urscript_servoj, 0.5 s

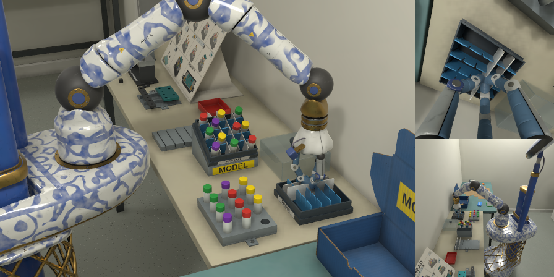R joints 29 48 -21 84 20 51 -128, 463 -364 56, 1 -1 -100, 30 95 -1, 0, tips 0 -8 146, 5 4 146, -6 4 146. Torso joints 525. Base. Camera -450 -1193 818, 52 71 -47, 80 -60 -2
servoj([0.5007, 0.8464, -0.3594, 1.4598, 0.3411, 0.8853, -2.2265])
rq_move(255)
set_thumb([0.000, -0.008, 0.146])
set_index([0.005, 0.004, 0.146])
set_middle([-0.006, 0.004, 0.146])
set_torso([0.525])
set_base([0.000, 0.000, 0.0000])

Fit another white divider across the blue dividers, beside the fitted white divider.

servoj([0.5001, 0.8442, -0.3599, 1.4602, 0.3408, 0.8860, -2.2263])
rq_move(254)
set_thumb([0.000, -0.009, 0.146])
set_index([0.006, 0.004, 0.146])
set_middle([-0.007, 0.004, 0.146])
set_base([0.000, 0.000, -0.0001])
